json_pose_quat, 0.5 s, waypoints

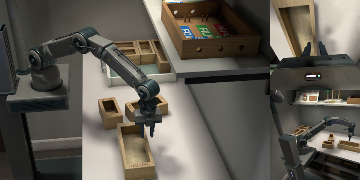R 514 -487 109, 0 1 -100, 100 3 0, 28. Base. Camera 311 -1648 1081, 11 84 -54, 99 -13 0
{"arm": {"position": [0.514, -0.487, 0.109], "rotation": [0.003, -0.695, -0.719, -0.001], "gripper": 0.028}, "base": [0.000, 0.000, 0.000]}

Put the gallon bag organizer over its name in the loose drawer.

{"arm": {"position": [0.514, -0.491, 0.102], "rotation": [0.000, -0.696, -0.718, 0.001]}, "base": [0.000, 0.000, 0.001]}
